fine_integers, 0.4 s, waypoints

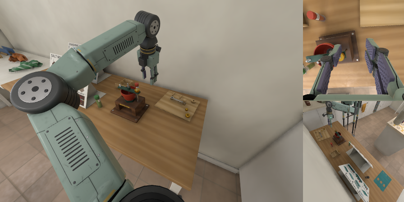R 771 18 244, 24 0 -97, -59 -79 -14, 48. Base. Camera 241 1 534, 76 0 -64, 1 -100 0
77107,1814,24446,-28867,9768,-3527,4824,0,0,0

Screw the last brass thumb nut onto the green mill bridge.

74154,-12444,17951,-29692,8484,-2468,4825,-7,-3,-1
